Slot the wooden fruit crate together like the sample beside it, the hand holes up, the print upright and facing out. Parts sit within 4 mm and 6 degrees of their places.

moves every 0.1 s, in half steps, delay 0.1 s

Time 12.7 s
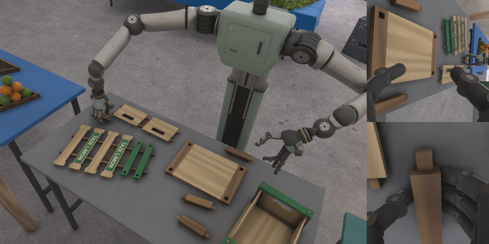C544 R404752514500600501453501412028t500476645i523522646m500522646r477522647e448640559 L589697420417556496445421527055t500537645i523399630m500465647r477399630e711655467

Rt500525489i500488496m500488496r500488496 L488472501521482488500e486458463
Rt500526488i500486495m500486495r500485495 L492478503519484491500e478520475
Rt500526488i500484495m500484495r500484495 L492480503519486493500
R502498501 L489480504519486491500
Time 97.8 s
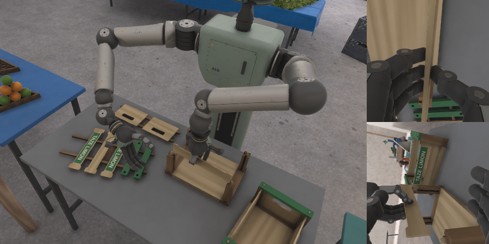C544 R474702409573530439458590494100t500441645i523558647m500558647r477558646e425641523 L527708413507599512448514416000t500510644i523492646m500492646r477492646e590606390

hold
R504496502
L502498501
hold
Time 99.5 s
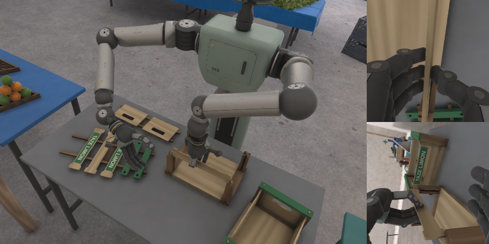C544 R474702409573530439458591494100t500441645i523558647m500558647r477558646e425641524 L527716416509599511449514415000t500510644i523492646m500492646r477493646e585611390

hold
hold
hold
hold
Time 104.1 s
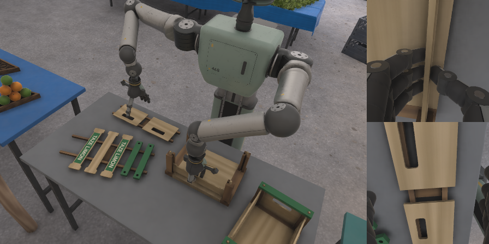C544 R450733517500600500550500587126t500425645i523574647m500574647r477574646e446631583 L527742417508599511449514415000t500509644i523492646m500492646r477492646e580628389

hold
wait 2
R478496475500512500500t500504500i500497500m500496500r500496500 Lt500488495i500508497m500508497r500508497
R454494446500526500500t500507500i500493500m500493500r500493500 Lt500499500i500501500m500501500r500501500
R435494425500538500500t500510500i500491500m500491500r500490500 Lt500501500i500499500m500499500r500499500
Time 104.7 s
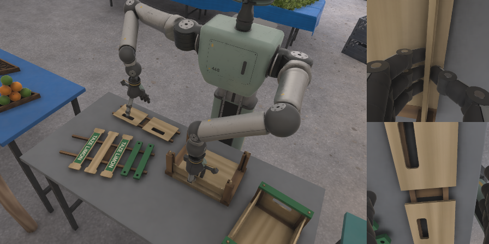C544 R449733515500600500553500585126t500426645i523573647m500573647r477573647e444631581 L527742417508599511449513415000t500510644i523492646m500492646r477492646e580628389

R426494416500548500500t500511500i500490500m500490500r500490500
R425492413500554500500t500509500i500490500m500490500r500490500 Lt500500499i500499499m500499499r500499499
R425490413499558502500t500507500i500490500m500490500r500490500 L504500502t500501499
R426490416501560503500t500506500i500489500m500490500r500489500 Lt500505500i500495500m500495500r500495500
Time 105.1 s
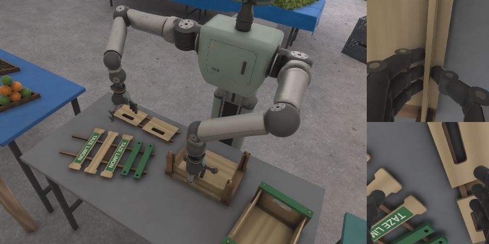C544 R433732497501600500579500562105t500438645i523560647m500560647r477560647e434634566 L527742417508599511449514415004t500512644i523490646m500490647r477490647e580628389

R429490419501560503500t500506500i500489500m500489500r500489500 L504496502t500510500i500491500m500490500r500489500
R428490417499562502500t500507500i500489500m500489500r500489500 L502480501t500513500i500489500m500488500r500488500
R428490417499560502500t500508500i500490500m500490500r500490500e476500408 L502460501t500509500
R431490420499552502500t500508500i500496500m500496500r500495500e484500409 L504440502
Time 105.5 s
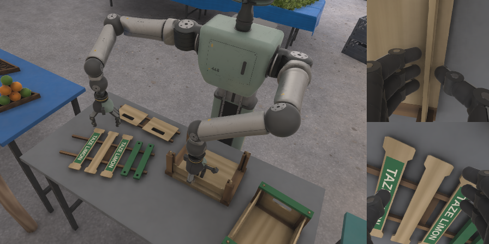C544 R418730481500600500597500526088t500444646i523549647m500549647r477549647e427637548 L527742417508599511449514415016t500518644i523484646m500483646r477483646e581627389

R434490424499546502500t500509500i500496500m500496500r500497500e488502409 L504426502
R445500438500538500500t500506500i500500499m500500499r500499500e493496413 L502414501
R452502445499528502500t500505499i500495499m500495499r500495499e499490425 L504410502
R469514466499516502500t500499499i500499500m500499500r500499500e500492443 L504418502
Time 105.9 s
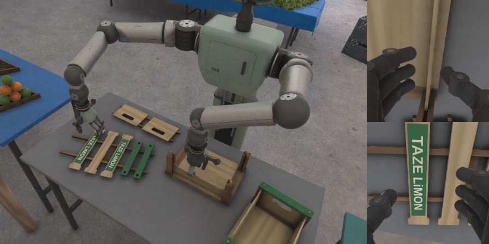C544 R402729462501600500599499484071t500453646i523541647m500542647r477542647e424636528 L527726416508599511449513415030t500524644i523477646m500477646r477477646e584617389

R485522484499508502500t500501499 L503432503
R495516496t500502500i500500501m500499500r500500501 L503460503
Rt500513499i500494499m500494499r500494499 L503486503
Rt500501500i500500499m500501500r500501500
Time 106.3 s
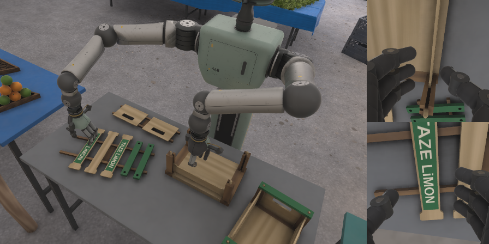C544 R397732457501600500597499476069t500454645i523540647m500541647r477540647e424636521 L527712416508599510449513415030t500524644i523477646m500477646r477477646e587608390

Rt500501500i500502500m500502500r500502500
hold
Rt500499500
hold
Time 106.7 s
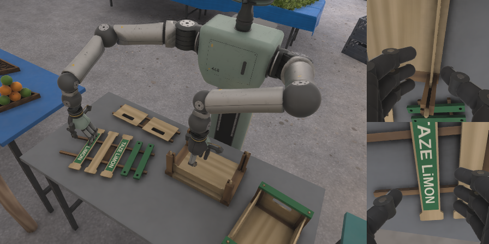C544 R397733457500600500597500476064t500459645i523540647m500540646r477540647e424636521 L527712417508599511449513415030t500524644i523477646m500477646r477477646e587608390

R505496504
hold
hold
hold
R502528496t500504500i500497500m500496500r500497500
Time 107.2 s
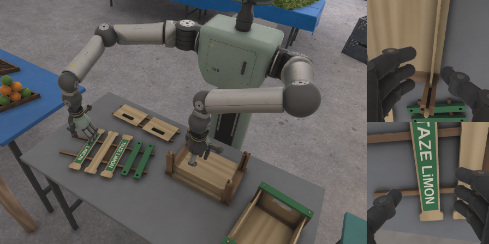C544 R397733457500600499597500476064t500458645i523540647m500540646r477540647e424636521 L527712417508599511449513415030t500524644i523477646m500477646r477477646e587608390

R503558493t500507500i500493500m500493500r500493500
R502568495502500501500t500510500i500490500m500490500r500490500
R502560496t500511500i500489500m500489500r500489500
R503548499t500512500i500488500m500488500r500488500
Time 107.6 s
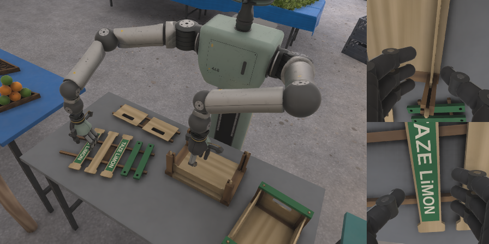C544 R397741456500600500597500476056t500462645i523536647m500536646r477536647e425640517 L528712417508599511449513415030t500524644i523477646m500477646r477477646e587608390

R504538502t500502500i500499500m500499500r500499500
R504520502t500508498i500496499m500496499r500496499
Rt500510498i500495499m500495499r500495499
Rt500511498i500494499r500494499
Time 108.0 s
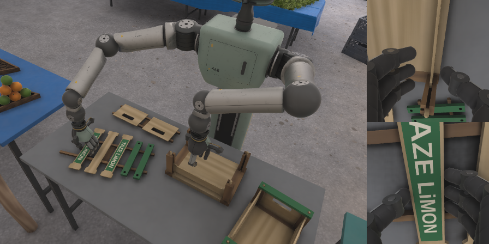C544 R397752456500600500597500476039t500471645i523527647m500527646r477527647e426644515 L528712417508599511449513415030t500524644i523477646m500477646r477477646e587608390

Ri500494499m500494499r500494499
Rt500512497i500494499m500494499r500493499
Ri500493498r500493498
Rt500513496m500493498
Rt500514496r500492498
Rt500515495i500492498m500492498 L498496504501502503500
L479486517501518507500
R504492502t500517495r500491498 L457476531501536512500
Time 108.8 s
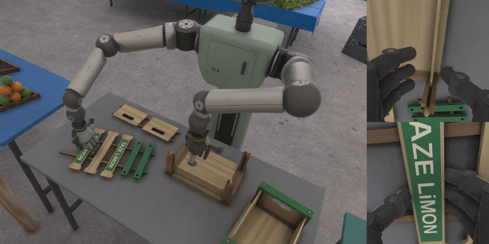C544 R397752456500600500597500476036t500472645i523526646m500526646r477526646e426644515 L527711417507599511447513416030t500524644i523477646m500477646r477477646e587608390

R504468502 L444470541502550516500
R509440500497500497500t500518494i500490498m500490498r500490498 L443468542503558519500
R538426493491504485500 L449468540500562520500
R572426486486508472500t500520493r500489497 L452470538499562522500e478476521
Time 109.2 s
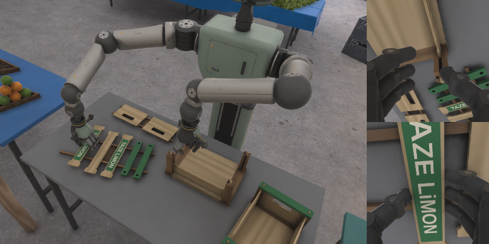C544 R399744455502600498597497476036t500472645i523526646m500526646r477526647e425642517 L514705426500599511418506443030t500524644i523477646m500477646r477477646e581605394

R598434483481510460500 L453472536499560522500e479476521
R613446479478512453500t500521493i500488497m500489497r500488497e500494544 L454474534497560521500
R620452477476514445500e501500542 L453472536495562522500
R619456475475512443500t500523492i500487496m500487496r500487496 L453472536493560521500
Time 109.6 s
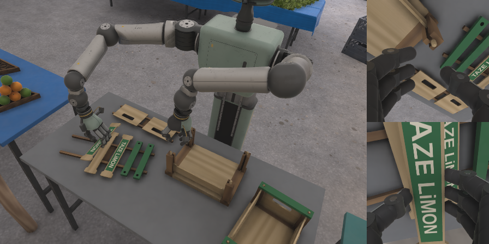C544 R420730451531593482589465471036t500473644i523526647m500526646r477526647e424639528 L503700433490599512401492486030t500524644i523477646m500477646r477477646e576599398

R621458476474512440500 L450472537491560520500
R621456476477512439500t500524491 L447474540490558522500
R616458478480510443500 L444480541491552520500
R610462480481508450500t500526490i500486496m500486496r500486496 L448490538491544516500
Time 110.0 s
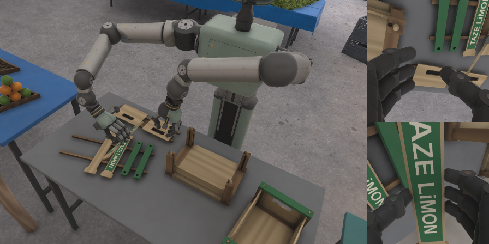C544 R446721445564568464563427473035t500473644i523526646m500526646r477526646e425641537 L491694442481597512407478531030t500524644i523477646m500477646r477477646e571595404

R598466483486506458500 L461510528495528511500
R579472485488504468500t500527489i500485496m500485496r500485496 L477526516498512505500
R566478486491502476500 L493522506
R551482490494502484500
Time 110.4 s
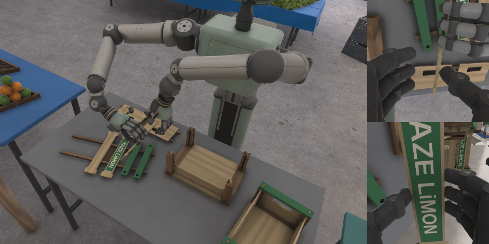C544 R464714441577546457541411479035t500473644i523526646m500526646r477526646e427645543 L483697447477597513416474547030t500524644i523477646m500477646r477477646e564596408

R530488496497502492500 L504498502
hold
hold
hold
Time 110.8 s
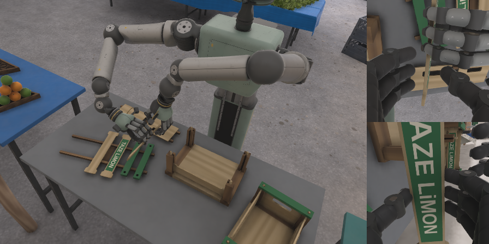C544 R471712440580540455534408481035t500473644i523526647m500526646r477526647e427646544 L483698447477596513416474547030t500524644i523477646m500477646r477477646e563597408

hold
L503498499
R504498500
R504500500
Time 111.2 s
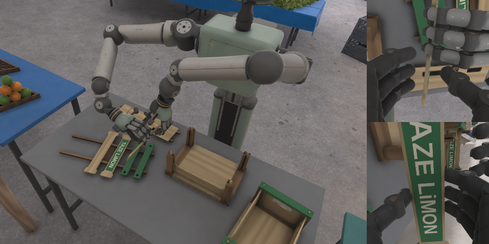C544 R470712440580539455534408481035t500473644i523526647m500526646r477526647e427646544 L483698447477596513416474547030t500524644i523477646m500477646r477477646e563597408

R503500499
hold
hold
hold
L498530505500502500500t500498500i500502500m500503500r500503500
